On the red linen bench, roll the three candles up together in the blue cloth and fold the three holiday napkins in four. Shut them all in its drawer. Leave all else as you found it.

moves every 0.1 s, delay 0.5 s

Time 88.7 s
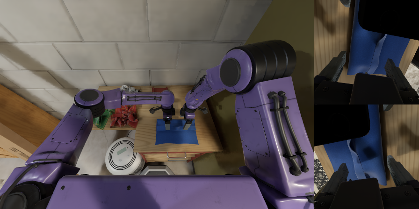C554 R543661329493599488500512599092e547532297 L515661328507599488500488401092e436580310 E500554

R500508500503500500500 L500508499503500500500
R500505500 L500506500
R500503500501500500497 L500503500501500500497
R500501501 L500501501
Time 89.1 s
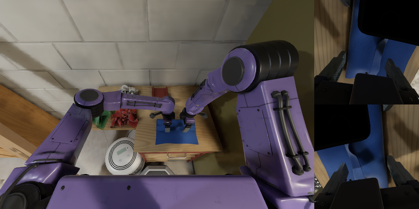C554 R543665328493600496500504600092e548532298 L515665328507600496500496400092e435580310 E500554

R500501502500500500497 L500500502500500500497
R500500502 L500500502
R500500502500500500497 L500500502500500500497
R500500503 L500500503
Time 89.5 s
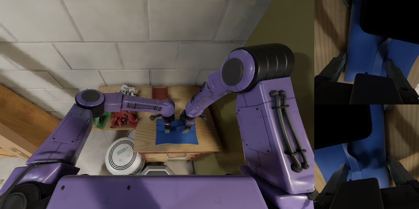C554 R543668327493600500500500600092e549534299 L515668327507600500500500400092e436581310 E500554

R500500503500500500497 L500500503500500500497
R500500503 L500500503
R500500503500500500497 L500500503500500500497
hold
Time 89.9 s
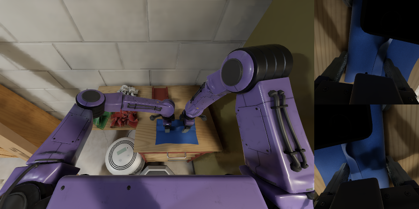C554 R543668328493600500500500600086e549534299 L515668328507600500500500400087e436581310 E500554

R500499502500500500497 L500500502500500500497
hold
R500499501500500500497 L500500500500500500497
R500500500
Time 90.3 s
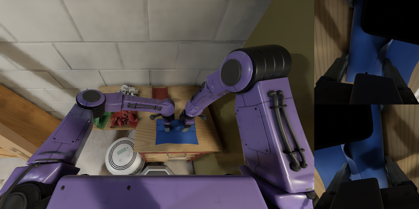C554 R543668329493600500500500600077e549535300 L515668329507600500500500400078e436581310 E500554

R500500500500500500497 L500500500500500500497
hold
R500500500500500500497 L500500500500500500497
hold
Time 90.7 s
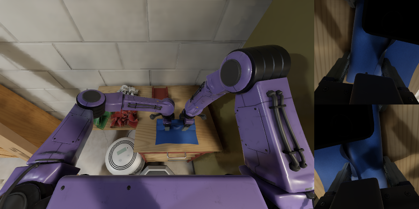C554 R543668330493600500500500600074e549535300 L515668330507600500500500400075e437581310 E500554

hold
hold
hold
hold
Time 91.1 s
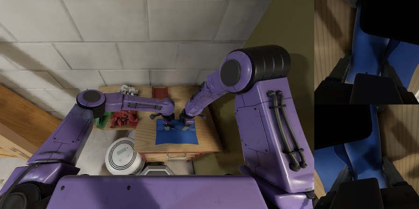C554 R543668330493600500500500600066e549535300 L515668330507600500500500400066e437581310 E500554

hold
hold
hold
hold
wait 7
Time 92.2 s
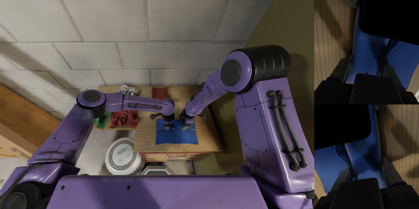C554 R543668330493600500500500600066e549535300 L515668330507600500500500400066e437581310 E500554

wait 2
R500500499500500499506 L500499499500500501506e501502500
R500499498500500498500 L500498498e501502500
R501495498 L500495498
R500491500 L500491500
R500487501500500499500 L500486501
R500484502 L500483502
R500484502 L500484503
R500486502500500500479 L500486503500500501479
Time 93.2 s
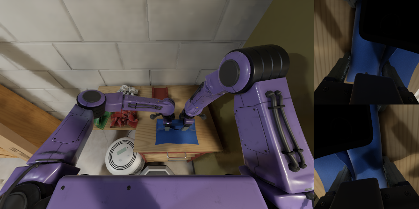C554 R543668329494600500500500600072e548535299 L515668329506600500500500400072e437581310 E500554

R500490504 L500490504
R500494506500500500469 L500493505500500500460
R500496508 L500496507499500500478
R500497508500500500480 L500498508500500500479
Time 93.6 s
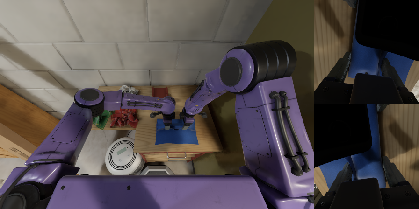C554 R543664330495600500500500600072e546532297 L515663330506600500500500400072e436579310 E500554

R500498508 L500499508500500500500e502504500
R500499507 L500500507e501505500
R500502505 L500502505
R500505503 L500504504
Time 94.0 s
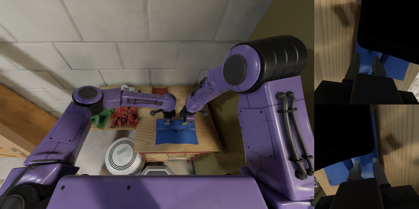C554 R543660331495600500500500600029e546529295 L515660331505600500500500400029e436576311 E500554

R500507502 L500506502
R500508501 L500507501
L500506500
L500503500
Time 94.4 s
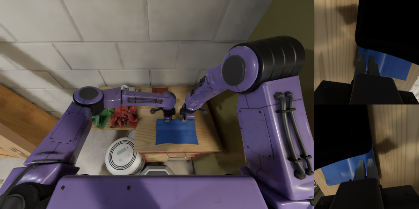C554 R543659334495600500500500600009e546530296 L515660334505600500500500400008e436577311 E500554

hold
hold
L500500500
R500501500
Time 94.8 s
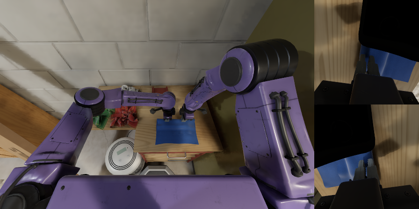C554 R543662334495600500500500600009e546531297 L515661335505600500500500400008e437578310 E500554

L500501500
R500501500
R500501499 L500502499
R500501497 L500502497
R500501494 L500502494
R500501492 L500501492
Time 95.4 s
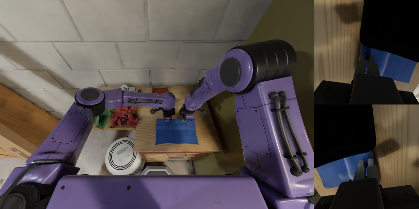C554 R543662335495600500500500600009e546532297 L515662335505600500500500400008e437578310 E500554

R500501491 L500501491
R500501491 L500501491
R500501491 L500501491
R500501491 L500501491
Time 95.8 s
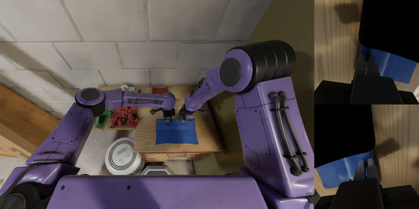C554 R543663334495600500500500600009e546532297 L515663334505600500500500400008e437578310 E500554

R500501492 L500501491
R500501494500500500497
hold
R499500499500500500508
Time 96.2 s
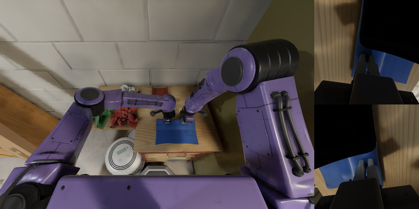C554 R543663331495600500500500600009e546531297 L515663331505600500500500400008e437578311 E500554

hold
hold
hold
hold
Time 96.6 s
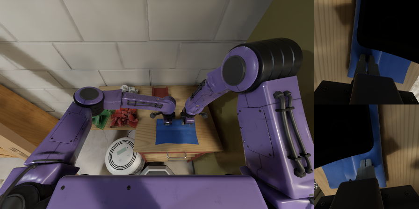C554 R543663329495600500500500600001e547531297 L515663329505600500500500400008e436577311 E500554

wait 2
R500501500 L500501500
R500502500 L500502500
hold
R500502500 L500502500
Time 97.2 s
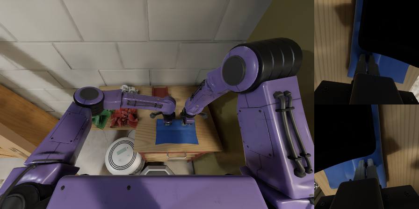C554 R543663329495600500500500600008e547531296 L515663329505600500500500400008e436577311 E500554

L500503500
R500502498 L500502498
R500502496 L500502496
R500501494 L500502494
R500501493 L500502493
R500502492 L500502492
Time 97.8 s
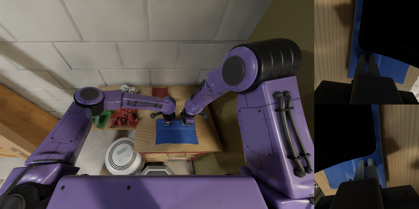C554 R543663329495600500500500600008e547531297 L515664329505600500500500400008e437578311 E500554

R500502492 L500502492
R500501492 L500501492
R500501492 L500502492
R500502492 L500502492
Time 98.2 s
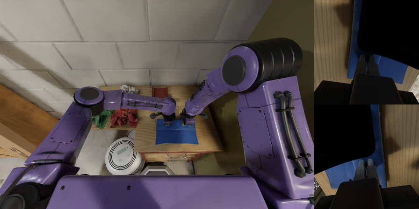C554 R543663328495600500500500600008e547531297 L515664328505600500500500400008e437577311 E500554

R500502492 L500502491
R500501492 L500501492
R500501492 L500501492
R501501492 L500502492
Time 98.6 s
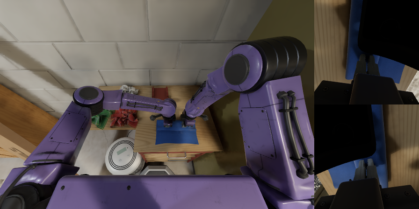C554 R543663325495600500500500600008e547530296 L515664325505600500500500400008e436576311 E500554

R500502492 L500502492
R500502493 L500501493
hold
L500502498499500500497
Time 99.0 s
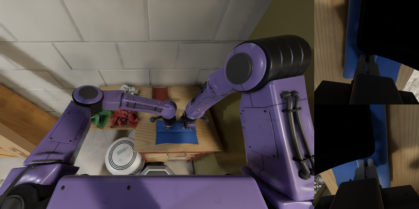C554 R543663322495600500500500600008e547529296 L515664322505600500500500400008e436576311 E500554

R500502499
L500502500500500500507
L500502500500500500500
hold
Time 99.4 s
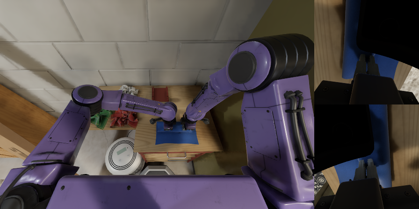C554 R543663320495600500500500600008e548528295 L515664320505600500500500400009e436575311 E500554

hold
hold
R500499500499500500506 L500498501500500500506
R500495500499500501512 L500495501500500500512
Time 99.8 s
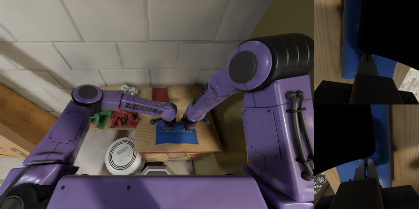C554 R543663320495600501500499600008e548528295 L515664319505600500500500400008e436575311 E500554

R501493501 L499492502
R501492502500500501523 L499491503500500500523
R501494504500500500500 L499493505
R500497506500500500522 L500496507499500500522
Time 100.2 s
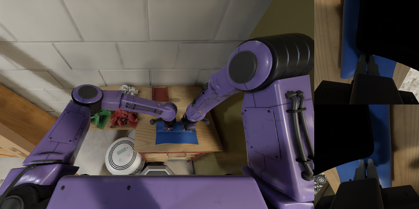C554 R543663320495600501500499600008e548528295 L515664319505600500500500400008e436575311 E500554

R500499509 L500499509
R500500510500500500523 L500500510500500500522
R500500510 L500500509
R500500508 L500500508
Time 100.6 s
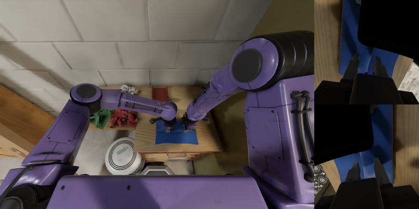C554 R543661320494600500500500600043e549526294 L515661320505600500500500400043e436573311 E500554

R500503504 L500503505
R500508502 L500508502e502509500
R500513501 L500513500
R500517500 L500517500
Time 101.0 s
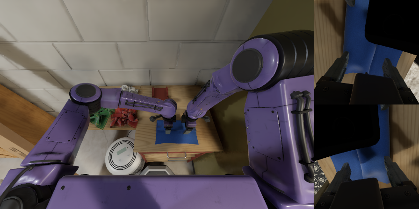C554 R543661322494600500500500600088e549527294 L515661322505600499500499400088e436573311 E500554

R500516500 L500516500
R500514500 L500514500
R500508500 L500509499
hold
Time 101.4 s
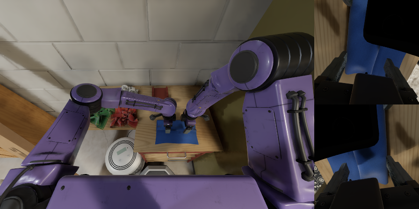C554 R543662324494600500500500600088e548528295 L515662325505600500500500400088e436574311 E500554

hold
R500500499500500500497 L500500500500500500497
R500500500500500500508 L500500500500500500496
R500500500500500500497
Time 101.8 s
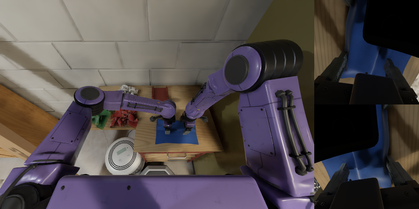C554 R543667324494600500500500600088e549532298 L515666324505600500500500400088e437577310 E500554

L500500500500500500497
hold
R500500500500500500497
hold
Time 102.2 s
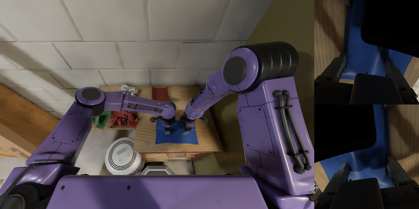C554 R543668324494600500500500600086e549533298 L515668324505600500500500400084e437578311 E500554

hold
R500500500500500500497 L500499500500500500497
L500499500500500500496
R500500500500500500497 L500499501500500500497
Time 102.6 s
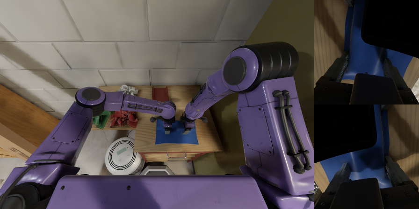C554 R543668324494600500500500600082e549533298 L515668324505600500500500400081e437578310 E500554

L500500501
R500500500500500500497 L500500500500500500497
hold
L500500500500500500497
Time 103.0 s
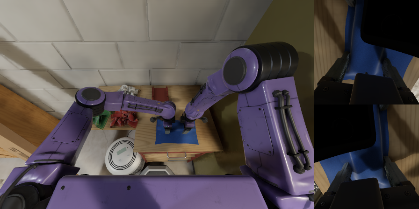C554 R543668324494600500500500600076e549533298 L515668324505600500500500400077e437577310 E500554

L500500500
R500500500500500500497 L500500500500500500497
R500500500500500500496
R500500500500500500497 L500500500500500500497
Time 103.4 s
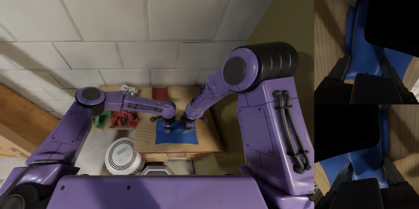C554 R543668324494600500500500600070e549533298 L515668325505600500500500400072e437577310 E500554

hold
R500500500500500500497
hold
hold
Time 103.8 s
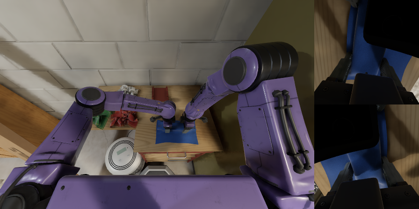C554 R543668324494600500500500600066e549533298 L515667325505600500500500400066e437577311 E500554

hold
hold
hold
R500500505 L500500505
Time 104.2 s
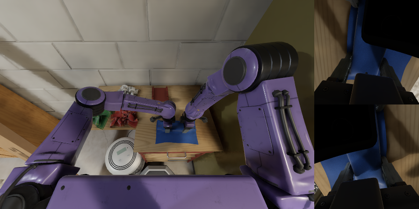C554 R543668324494600500500500600064e549533298 L515667325505600500500500400065e437577311 E500554

R500499509 L500500510
R499499515 L500500516e500505499
R499499520 L500500520
R499499523 L500500523
R499499524 L500499524
R500499525 L500499525
R500499525 L501499525
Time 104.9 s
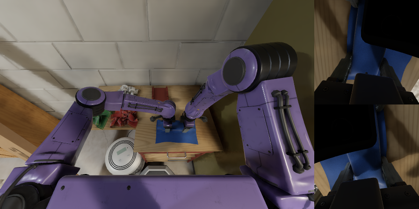C554 R543668326494600500500500600064e549534299 L515667326505600500500500400065e438578311 E500554

R499499524 L501499524e507506499
R499499522 L500499522e506507499
R499499518 L499500518501500500497
R500499514 L500500514501499500508
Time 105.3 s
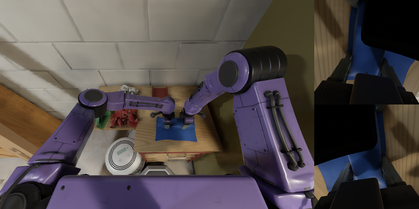C554 R543668334494600500500500600064e548537300 L515668334505600499500499400065e439580310 E500554

R500500509e495504501 L500501509
Re495502500 L500501505500500500500
hold
hold
